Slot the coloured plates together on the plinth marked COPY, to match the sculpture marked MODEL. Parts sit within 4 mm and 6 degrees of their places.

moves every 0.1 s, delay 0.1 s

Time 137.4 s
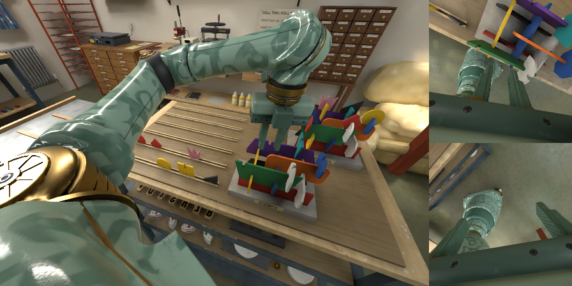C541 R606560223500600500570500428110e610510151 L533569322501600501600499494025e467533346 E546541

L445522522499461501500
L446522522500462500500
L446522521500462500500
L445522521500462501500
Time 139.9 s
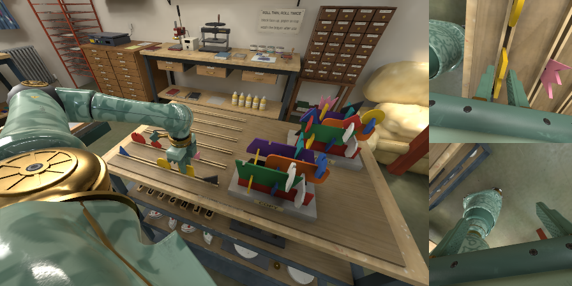C541 R606560223500600500570500428110e610510151 L478617344501600500537499593021e410542327 E546541

hold
L500500500500500500478
hold
hold
hold
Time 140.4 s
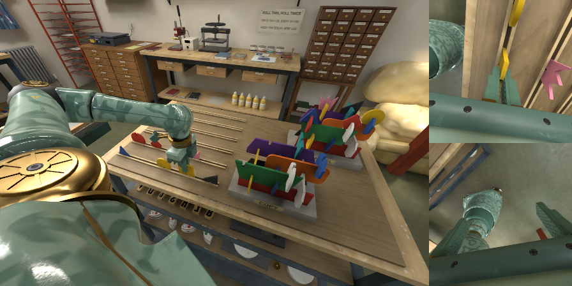C541 R606560223500600500570500428110e610510151 L478617344501600500537499593005e410542327 E546541

hold
hold
L500491500
L500481500
L503469500
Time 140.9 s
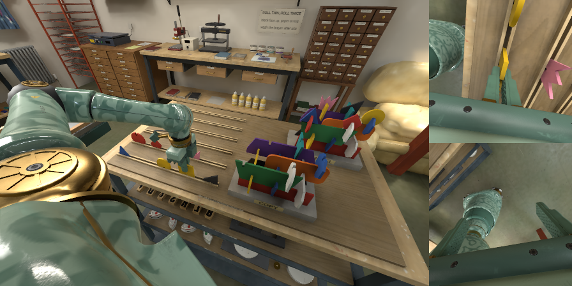C541 R606560223500600500570500428110e610510151 L478614344501600500537500593005e409542327 E546541

L508460500500502500500
L519455501500509500500
L532456501500518500500
L544462502500529501500
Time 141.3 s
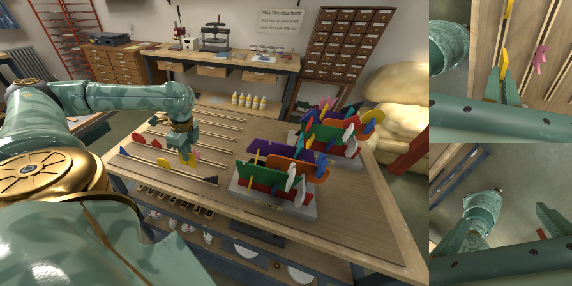C541 R606560223500600500570500428110e610510151 L482600344502600500542499591005e411541328 E546541

L552469503500537501500e551495532
L555474502500540500500
L556474502500541500500
L555475502500541500500
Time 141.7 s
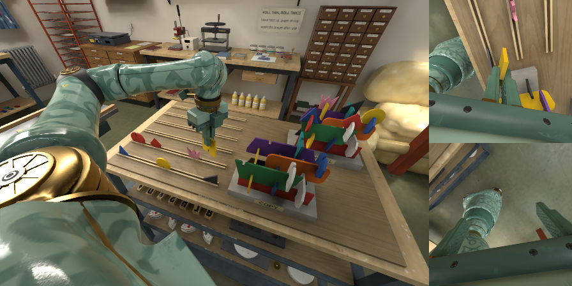C541 R606559223500600500570500428110e610510151 L505584345500600500585500552005e437538342 E546541

L554476502500540499500
L554476503500541499500
L553477503501539499500
L551478502501533499500
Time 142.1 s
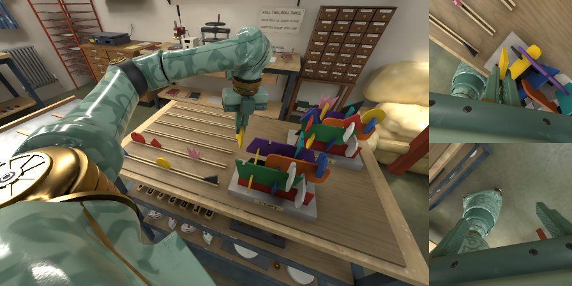C541 R606559223500600500570500428110e610510151 L528573347500600500600500494005e461535346 E546541

L546482501500524499500
L536495502500514499500
L525508502501506499500
L512515501
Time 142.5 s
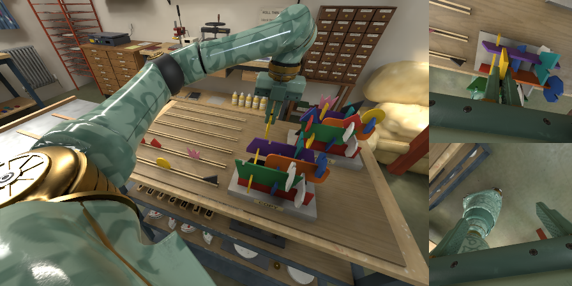C541 R605559223500600500570500428110e610510151 L546568347500600500593500464005e478534344 E546541

L504514500
L500508500
hold
hold
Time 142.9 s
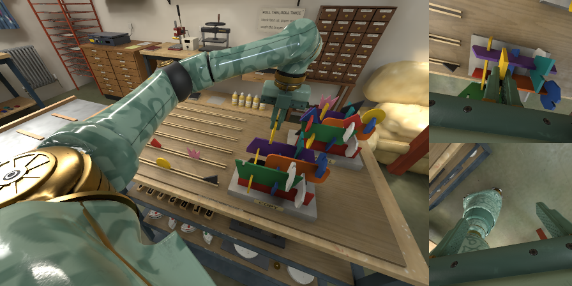C541 R606559223500600500570500428110e610510151 L548573348501600501593500463005e479537344 E546541

hold
L499501499
L499503499499500500500
L499505499
L499505500
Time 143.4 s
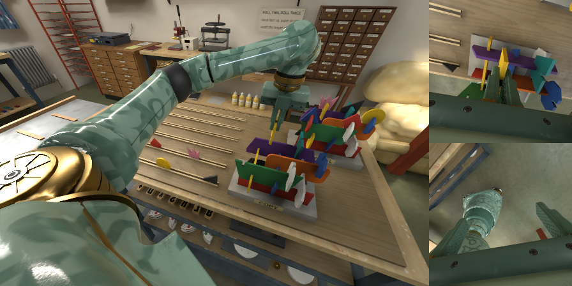C541 R606559223500600500570500428110e610510151 L548574347501600500593499464005e478538344 E546541

L499505500
L500505500
L500505499
L500504499
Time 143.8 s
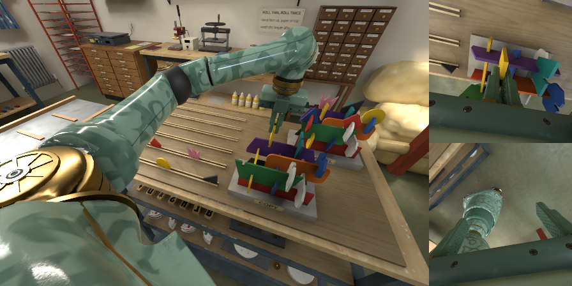C541 R606559223500600500570500428110e610510151 L548576347501600500593499463005e478539344 E546541

L499504500
L499505500
L500505500
L500505500
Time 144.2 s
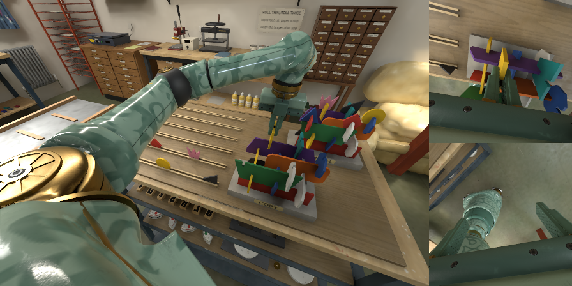C541 R606559223500600500570500428110e610510151 L548578347501600500593499464005e478541344 E546541

L500505500
L499504499
L499504499
L500505500
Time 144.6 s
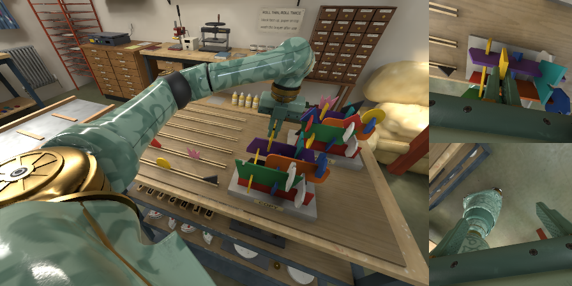C541 R606559223500600500570500428110e610510151 L548581347501600500593499464005e478543344 E546541

L500505500
L500505500
L499504500
L499502499
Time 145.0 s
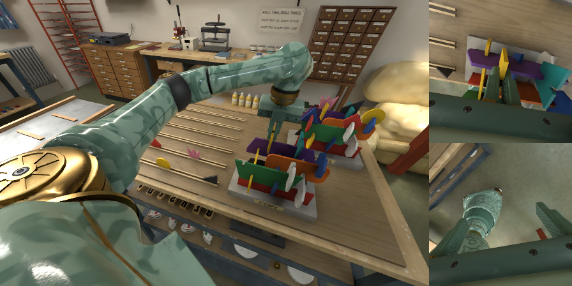C541 R606559223500600500570500428110e610510151 L548583347501600500593499463005e478544344 E546541

hold
hold
hold
hold
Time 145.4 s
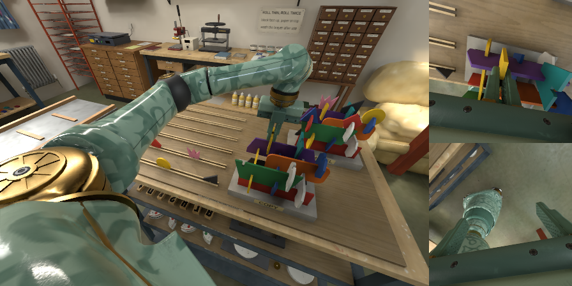C541 R606559223500600500570500428110e610510151 L548583347501600500593499463005e477544344 E546541

L500500500500500500520
L500499500
hold
hold
hold
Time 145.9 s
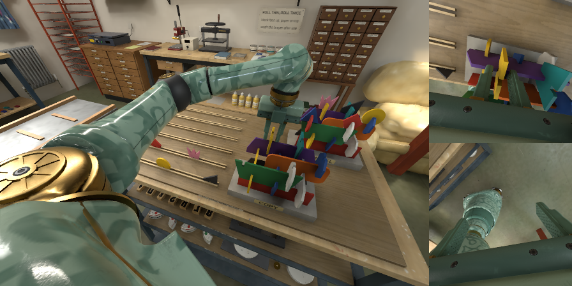C541 R606559223500600500570500428110e610510151 L548583347501600500593499463025e478544344 E546541

hold
hold
hold
hold
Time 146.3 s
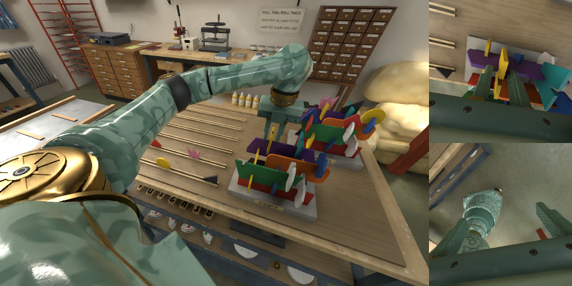C541 R606559223500600500570500428110e610510151 L548583347501600500593499463025e478544344 E546541

L499491500
L499480500
L498467500
L495459501
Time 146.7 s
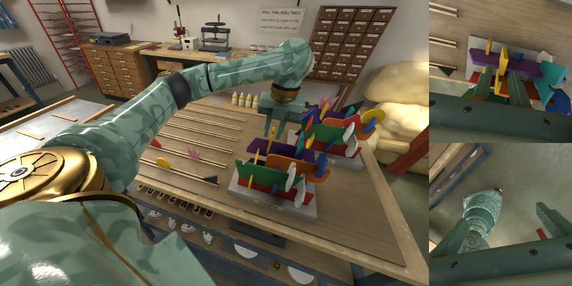C541 R606559223500600500570500428110e610510151 L548578347501600500593499464025e478539344 E546541

L484464505500498500500
L471474510500496500500
L457490514500493500500
L447505517500488500500
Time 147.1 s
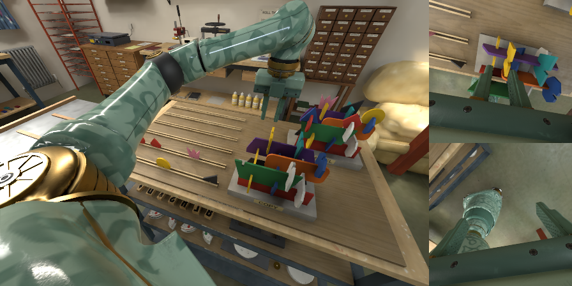C541 R606559223500600500570500428110e610510151 L539564350501600501595499467025e467532345 E546541

L441513519500482501500
L440516520499478501500
L440517520499475501500
L439517520500474500500
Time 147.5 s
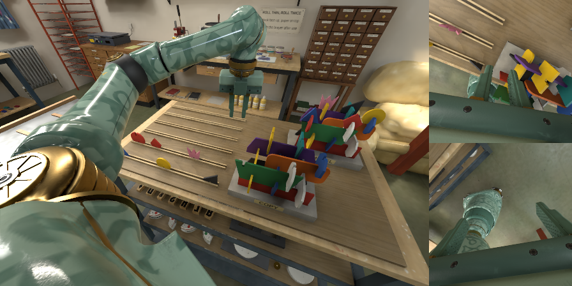C541 R606559223500600500570500428110e610510151 L518569358501600500599499490025e449534345 E546541

L438516519500475500500
L438516519500475501500
L439516520500475501500
L440516520500475501500
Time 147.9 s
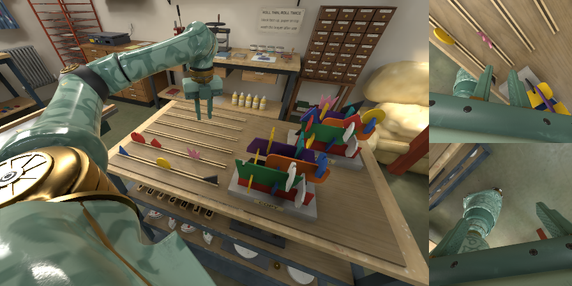C541 R606559223500600500570500428110e610510151 L488577367501600500595499533025e422539336 E546541

L440516519500475500500
L440516518500475500500
L439516519500475501500
L439516519500475501500
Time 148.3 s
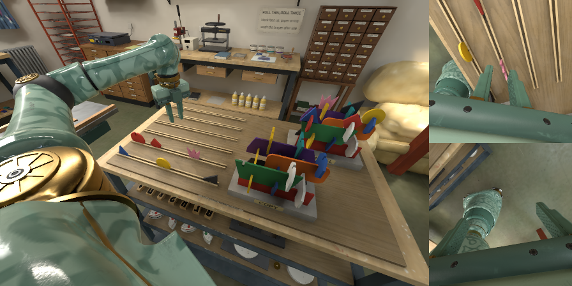C541 R606559223500600500570500428110e610510151 L462585376501600500576499565025e408540326 E546541

L441516519500475500500
L441516519501477500500
L441516518501481501500
L443517518500485501500
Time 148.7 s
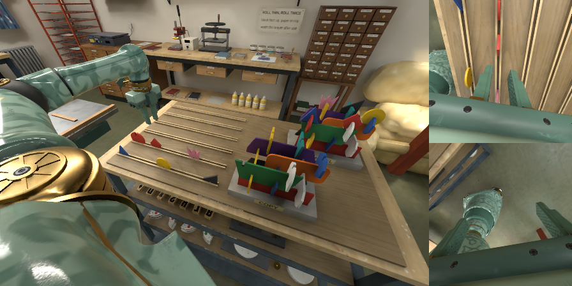C541 R606559223500600500570500428110e610510151 L437592384502600500548499588025e402539320 E546541

L454522515500490500500
L468526511501496500500
L482524506
L494518502
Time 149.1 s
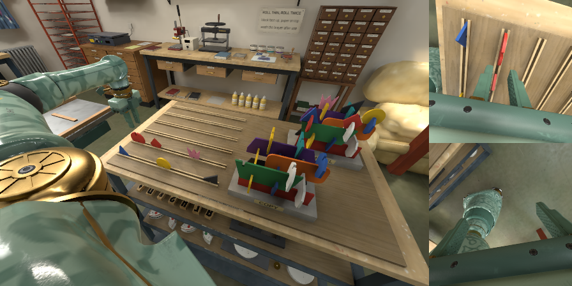C541 R606559223500600500570500428110e610510151 L418602390502600500536499593025e403540320 E546541

L500510500
hold
L501500500500500500500
hold
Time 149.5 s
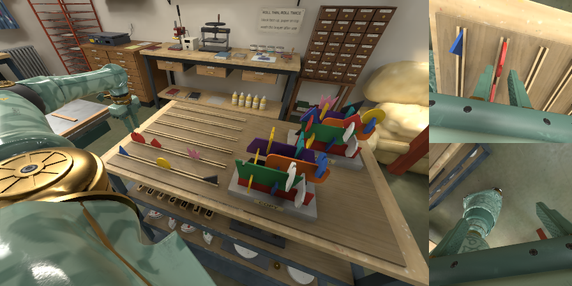C541 R606559223500600500570500428110e610510151 L418606390501600501537499593025e403540320 E546541

L500501500
L500505500
L499511500500500500496
L499517500
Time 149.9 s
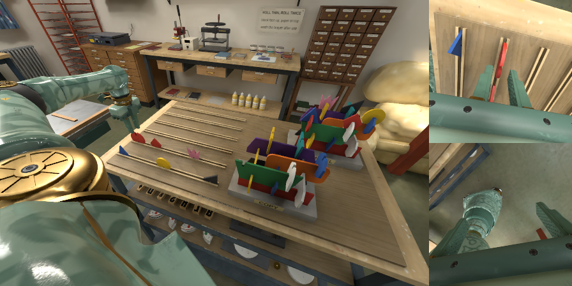C541 R606559223500600500570500428110e610510151 L418608391501600501537499593021e403540321 E546541

L499520500
L500517500
L500513500
L500506500
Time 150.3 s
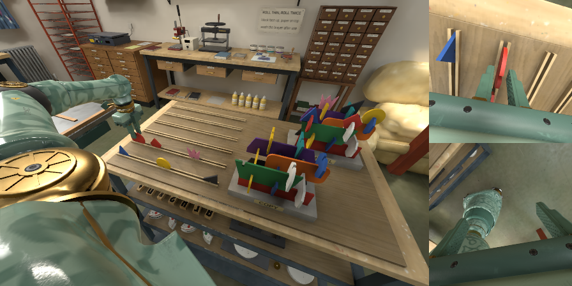C541 R606559223500600500570500428110e610510151 L418616391501600500536499593021e405541322 E546541

hold
hold
L500500500501500500478
hold
hold
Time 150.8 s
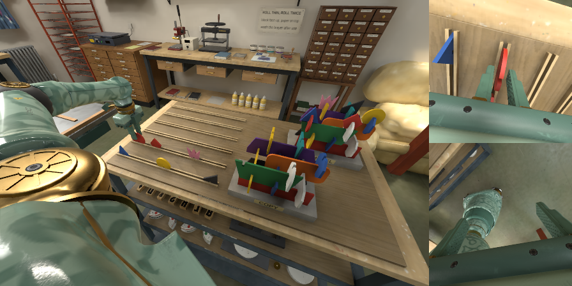C541 R606559223500600500570500428110e610510151 L418616391501600501536498593007e404541322 E546541

hold
hold
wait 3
L501500499
hold
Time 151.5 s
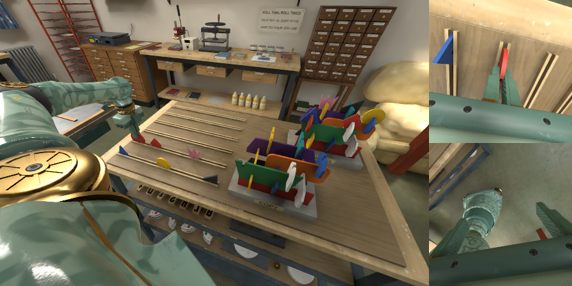C541 R606559223500600500570500428110e610510151 L418616391501600501537498593005e404541322 E546541

hold
hold
L499492500
L500483500
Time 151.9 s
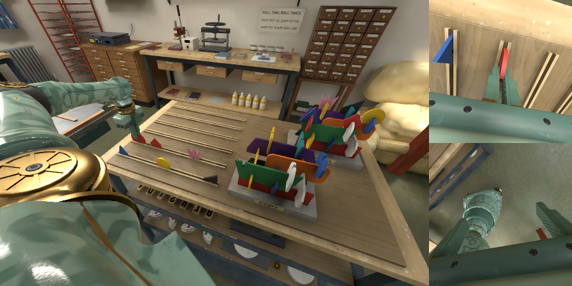C541 R606559223500600500570500428110e610510151 L418615391501600501537498593005e404541322 E546541

L503473498
L508466495499501500500
L520466488499504500500e492500492
L532472481500507500500
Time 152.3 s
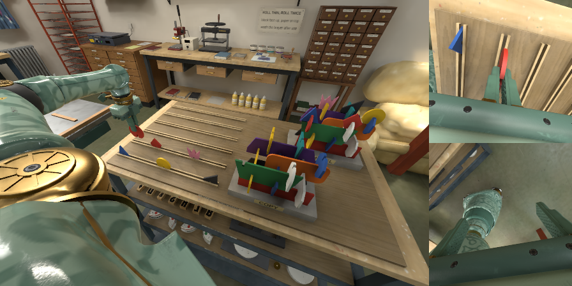C541 R606559223500600500570500428110e610510151 L422603388501600501539499592005e401540319 E546541

L541478475500512500500
L545483471499517500500
L548485470499522500500
L548486471499524500500
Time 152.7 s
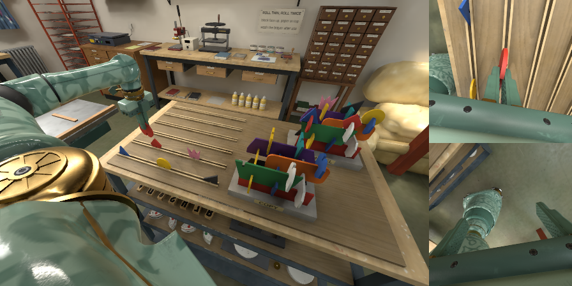C541 R606560223500600500570500428110e610510151 L441595377501600502560498580005e399539317 E546541

L548486471499525500500
L549486470499525500500
L549486470499524500500
L550485470499525499500
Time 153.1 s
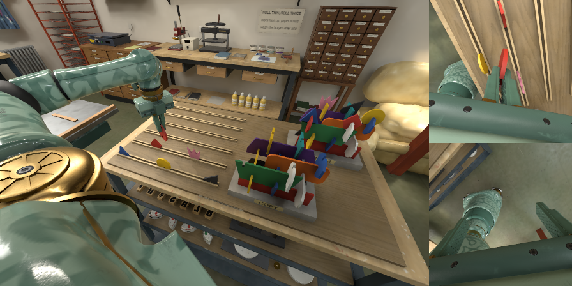C541 R606559223500600500570500428110e610510151 L461588364500600502584499554005e403539321 E546541

L549485470499525499500
L548486470499524500500
L548486470499524500500
L548485470499525500500
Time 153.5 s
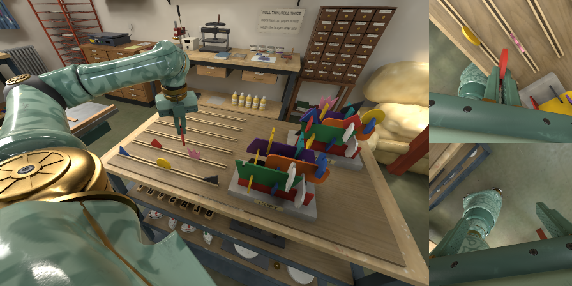C541 R606559223500600500570500428110e610510151 L481582351500600501598500520005e414540330 E546541

L549485470499525499500e538496526
L548485470499524499500e541493523
L547485470500523500500
L548485469500522500500
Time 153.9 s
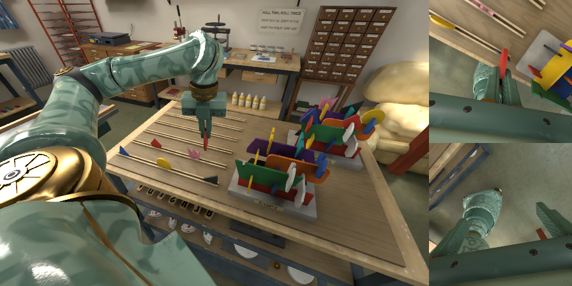C541 R606560223500600500570500428110e610510151 L499576340500600501599500487005e427538338 E546541

L546485472499517499500
L542487474499512499500
L535493478500507499500
L526500483
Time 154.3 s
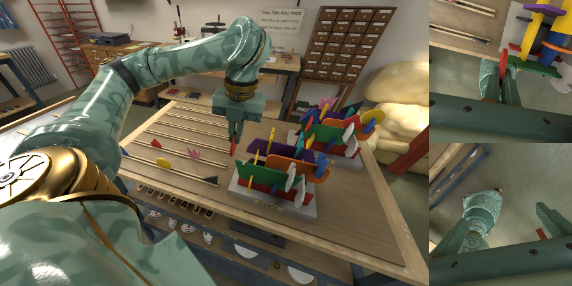C541 R606560223500600500570500428110e610510151 L520571327500600501593500464005e453534346 E546541

L514506490
L505510496
L501507499
L500502500
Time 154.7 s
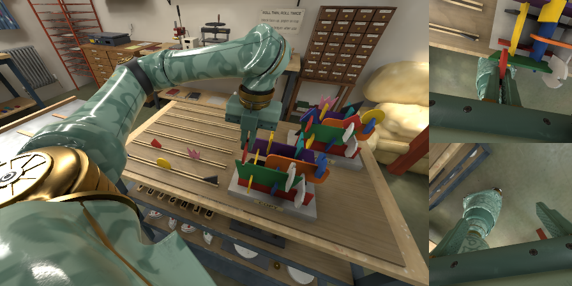C541 R606560223500600500570500428110e610510151 L524574325501600501593500464005e457536346 E546541

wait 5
L499499500
hold
hold
hold
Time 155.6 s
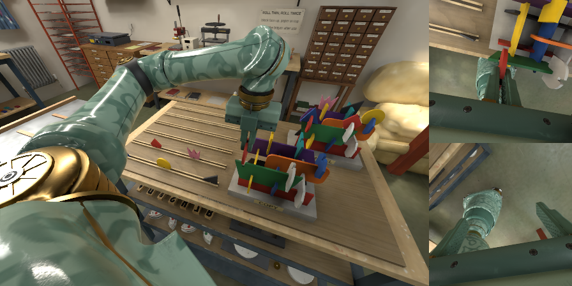C541 R606560223500600500570500428110e610510151 L524574325501600501593500464005e457536346 E546541

L499501499
L499503499
L500505499499501500500
L500505499
L500505500500500500500
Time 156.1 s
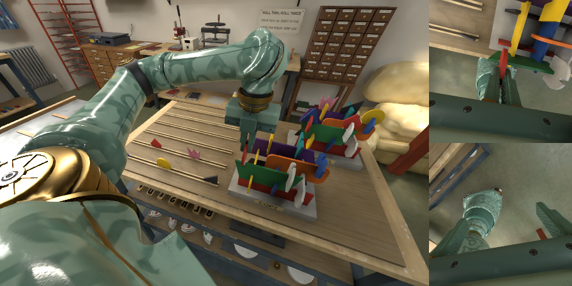C541 R606560223500600500570500428110e610510151 L523575325501600500593499463005e457537346 E546541

L499505500
L499505499
L500505500
L500505500
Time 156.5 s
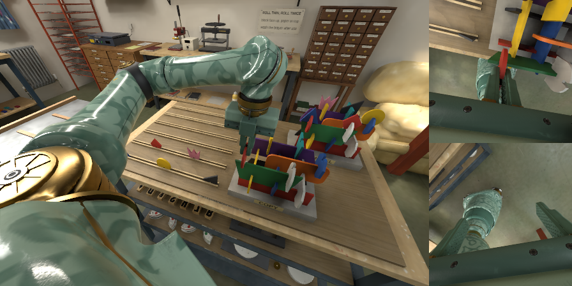C541 R606560223500600500570500428110e610510151 L523577325501600500593499463005e456538346 E546541

L500505500
L499505500
L499505499
L500504499
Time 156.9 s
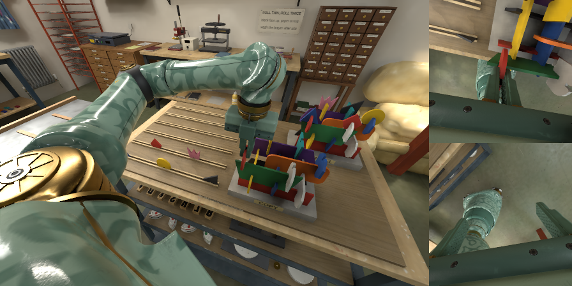C541 R606560223500600500570500428110e610510151 L523580325501600500593500463005e456540346 E546541

L500504500
L500505500
L499505500
L499505500
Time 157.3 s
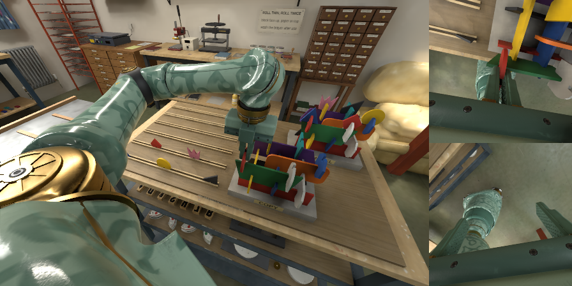C541 R606560223500600500570500428110e610510151 L524582325501600500593499463005e456541346 E546541

L500505500
L500505500
hold
hold
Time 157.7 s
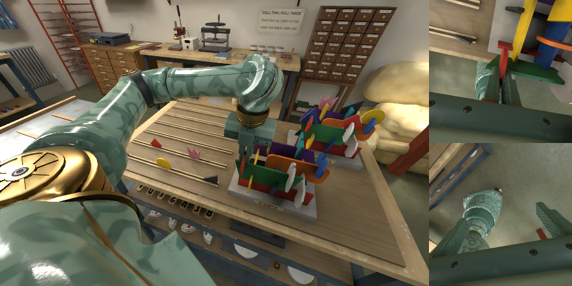C541 R606560223500600500570500428110e610510151 L523584325501600500593499463005e456543346 E546541

hold
L500500499500500500520
L500499499
hold
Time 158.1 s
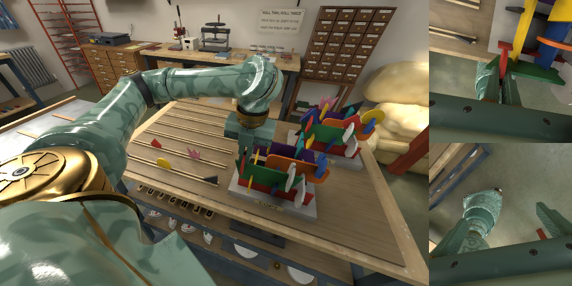C541 R606560223500600500570500428110e610510151 L524584325501600500593499463026e456543346 E546541

hold
hold
hold
hold
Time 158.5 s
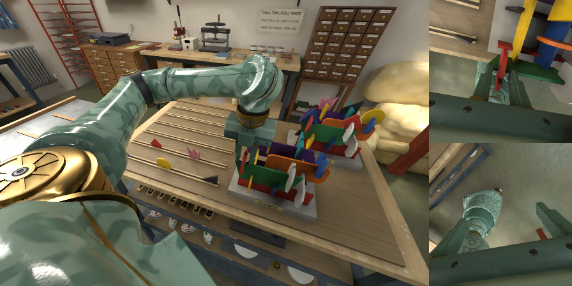C541 R606560223500600500570500428110e610510151 L524584325501600500593499463025e456542346 E546541

hold
hold
hold
hold
